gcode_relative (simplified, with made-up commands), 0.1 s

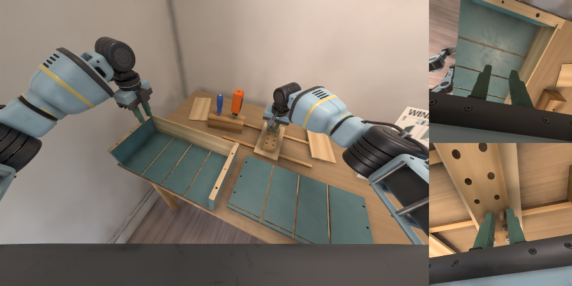R 689 -280 73, 15 -7 -99, 41 91 0, 20. L 602 259 218, 1 0 -100, 94 -35 1, 30. Base. Head 0 50. Camera 183 0 565, 64 0 -77, 0 -100 0

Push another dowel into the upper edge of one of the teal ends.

T1 G91 G1 X0.0 Y0.0 Z0.0 A0.0 B0.0 C0.0 S0.0
